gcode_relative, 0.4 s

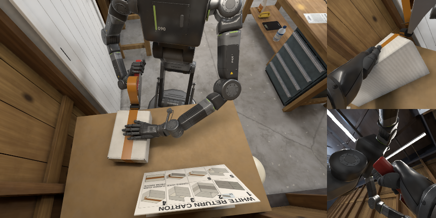R 100 -134 176, -19 96 19, -6 -21 98, 0, tips 55 67 96, 20 35 76, 5 35 76, -8 27 74, -17 22 73. L 461 -81 47, 8 -44 -90, -16 88 -45, 30, tips 55 -104 75, 27 -143 97, 5 -154 102, -17 -145 97, -40 -123 85. Base. Camera 694 134 874, -43 -14 -89, -23 97 -4

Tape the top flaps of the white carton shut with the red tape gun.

T1 G91 G1 X15.7 Y2.9 Z-5.4 A-0.6 B-0.4 C0.3 S0.0
T2 G91 G1 X0.0 Y0.0 Z0.0 A0.0 B0.0 C0.0 S27.2
